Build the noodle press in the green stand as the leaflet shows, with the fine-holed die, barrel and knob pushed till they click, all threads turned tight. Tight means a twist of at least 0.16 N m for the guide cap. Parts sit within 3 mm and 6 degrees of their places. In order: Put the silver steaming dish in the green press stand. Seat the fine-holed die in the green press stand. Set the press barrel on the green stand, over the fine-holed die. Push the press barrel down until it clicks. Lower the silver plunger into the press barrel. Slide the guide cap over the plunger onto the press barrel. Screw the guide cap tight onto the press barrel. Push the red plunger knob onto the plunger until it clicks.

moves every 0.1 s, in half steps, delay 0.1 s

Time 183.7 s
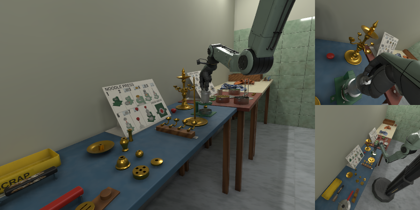C514 R578543530500600500507500600027t519528649i531573650m508575650r486551567e594504416

R501502498498564499500
R501502498500568500500t503517496
R502502496498570499500
R499502497498572499500
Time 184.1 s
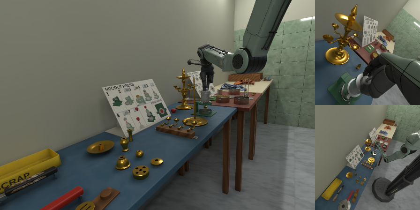C514 R579543530499600500555500584027t519528649i531573650m508575650r486551567e588501421

R499502497498574499500
R499502497498576499500
R499502497496578498500
R497502496496576498500
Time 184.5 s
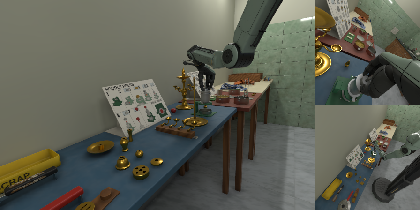C514 R579543529499600501591501541027t520528649i531573650m508574649r486551567e581493433

R497502496498574499500
R497500496497566501500
R499500497497558501500
R498502499497554501500
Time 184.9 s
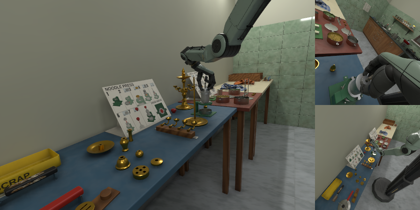C514 R579543529499600501599501489027t520528649i531573650m508574649r486551567e576480448

R496500498497546501500
R496500498497526501500
hold
hold
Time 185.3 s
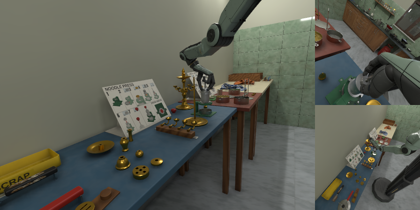C514 R579543529500600501593500462027t520528649i531573650m508574649r486551567e575471455

R496498500499498502500t502516497i498493498
R495498502499496502500t501507499i499497499m500496498
R495496502499492502500t499500500i500499500m500500501
R492496502499486502500t500499500i500501500m500501500
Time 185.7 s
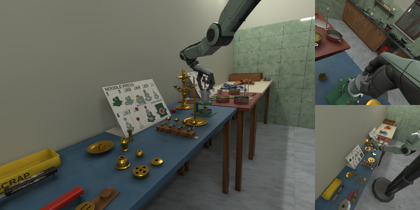C514 R579543529499600501593501464028t520528649i531574650m508575649r486551567e575472454

R495496502500470500500
R497498501500454500500t500499500i500500499m500500499
R496498500500442500500t500498500i500500499m500501499
R496498500500436500500t500495499i500505499m500506499r500499502
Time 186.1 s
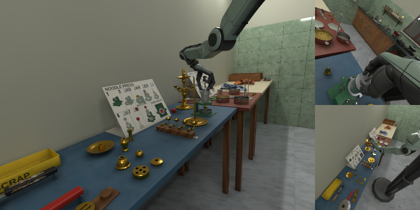C514 R578543529499600500599501489032t520527649i532577650m508577650r486551567e576482445

R498500499501434498500t499494499i499511499m500510499r500498506
R498502499501430498500t499497500i499511499m500510500r500497508
R499502497500424500500t500501500i499506500m500505500r500498508
R501500498500422500500t500503500i500500501m500500501r500499506
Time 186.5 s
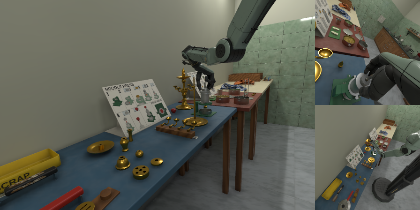C514 R577543529499600499591501541047t520522649i531588649m508588649r487549574e582495430

R503500499501424498500t500503500r500500504
R501500498502426501500r500500503
R501500498502428501500
R501500498502432501500
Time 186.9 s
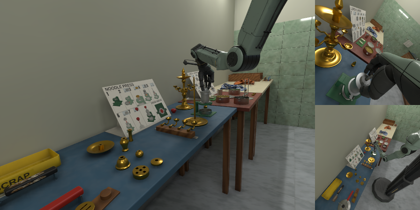C514 R578542529500600499554501584043t520525649i531587650m508587650r487548579e589502419

R501502498500434500500
R500502500500436500500
R502502501499436502500
R502500501501436503500
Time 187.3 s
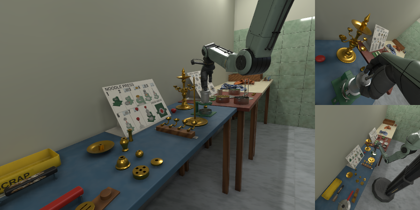C514 R578543529501600499507500600043t520525649i531587650m508587650r487548580e595504416

R500500500502438501500
R501500498500438500500
R502500501499436502500
R502500501499436502500
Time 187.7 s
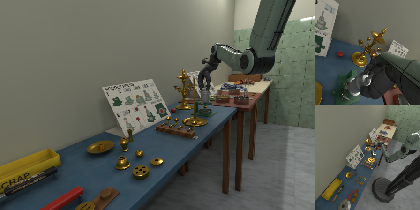C514 R578542529502600501459500591043t520525649i531587650m508587650r487548580e599502420

R500500500499434502500
R500500500497432501500
R502500501498430499500
R502500501500426500500
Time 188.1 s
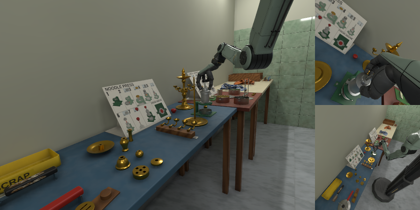C514 R578543529501600501419501559043t520525649i531587650m508587650r487548580e602496431

R502500501499422502500
R500498500497424501500
R500498500498434499500
R500498500498442499500
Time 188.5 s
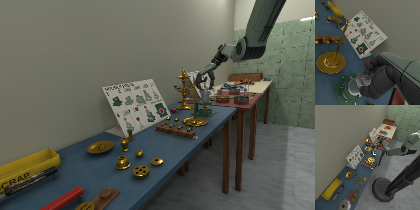C514 R578543529501600501400500506043t520525649i531587650m508587650r487548580e604484447

R500498500498446499500
R500500500500456500500
R500504500500474500500
R500506500500488500500
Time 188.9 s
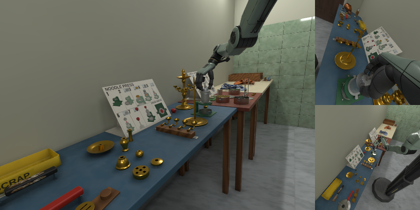C514 R578543529500600501405500469043t520525649i531587650m508587650r487548580e603472458

hold
hold
hold
Rt500503500i500495500m500496500
Rt500505500i500493500m500494500
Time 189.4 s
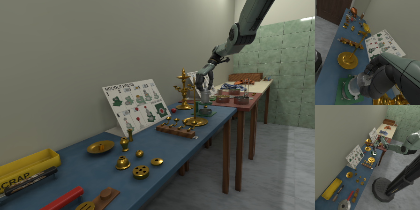C514 R578543529500600501406501467043t520525649i531587650m508587650r487548580e603471459

Ri500493500m500494500
Rt500505500i500493500m500494500
Rt500504500i500493500m500499500
Rt500505500i500492499m500500499
